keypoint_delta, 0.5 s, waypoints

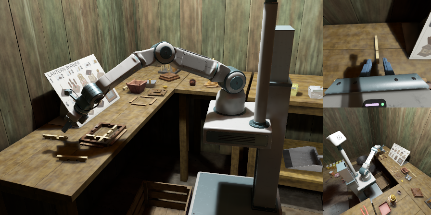R -439 569 1178, -63 76 17, 26 0 96, 33. Base. Camera 637, -1 38 92, 100 4 0

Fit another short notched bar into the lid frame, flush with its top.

R466549512499499497498500497 B500500500
